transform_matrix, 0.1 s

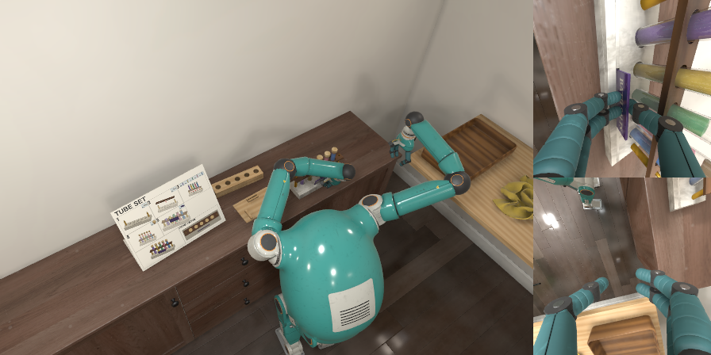R 302 -495 1038, 1 0 -100, 100 0 1, 38, tips 0 -28 145, 12 27 146, -12 27 147. L 443 -215 855, 57 10 -81, 80 14 58, 3, tips 0 12 146, 12 -9 147, -12 -7 147. Base. Camera -607 517 2382, 59 -24 -77, -36 -93 2
right matrix: -0.002 1.000 0.008 0.302 1.000 0.002 0.003 -0.495 0.002 0.008 -1.000 1.038; gripper: 0.038; thumb: 0.000 -0.028 0.145; index: 0.012 0.027 0.146; middle: -0.012 0.027 0.147
left matrix: -0.170 0.801 0.574 0.443 0.985 0.141 0.095 -0.215 -0.004 0.582 -0.813 0.855; gripper: 0.003; thumb: 0.000 0.012 0.146; index: 0.012 -0.009 0.147; middle: -0.012 -0.007 0.147
base: 0.000 0.000 0.000

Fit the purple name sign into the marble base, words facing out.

right matrix: -0.002 1.000 0.008 0.302 1.000 0.002 0.003 -0.495 0.003 0.008 -1.000 1.038
left matrix: -0.197 0.760 0.619 0.445 0.980 0.157 0.119 -0.214 -0.007 0.630 -0.776 0.859; thumb: 0.000 0.013 0.147
